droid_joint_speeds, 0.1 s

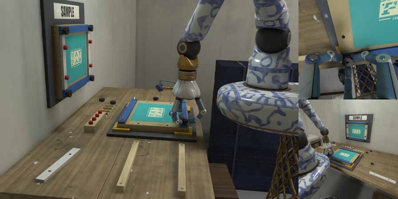R joints -59 37 -40 137 61 26 96, 343 120 51, -1 -1 -100, -63 -78 1, 29, tips 0 -23 133, 19 11 132, -19 11 133. Torso joints 573. Base. Camera 362 1056 384, 10 -96 -27, -99 -12 3

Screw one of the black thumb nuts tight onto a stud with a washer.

[0.44, -0.17, 0.50, 0.00, -0.51, -0.29, -1.73, 0.79, 0.000, 0.000, 0.000, 0.000, 0.000, 0.000, 0.000, 0.000, 0.000, 0.000, 0.000, 0.000, 0.00]
